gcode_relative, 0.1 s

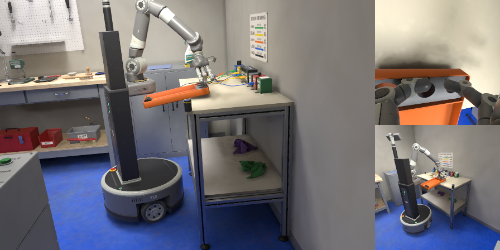R 383 -391 924, 5 -31 -95, -30 -91 28, 23, tips 0 -24 157, 30 125 157, 0 22 160, -30 122 159. Base. Camera -406 -2128 1274, 33 89 -30, 93 -37 -8

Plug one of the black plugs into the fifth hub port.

G91 G1 X4.3 Y-1.1 Z-4.3 A0.4 B1.1 C-0.5 S21.8
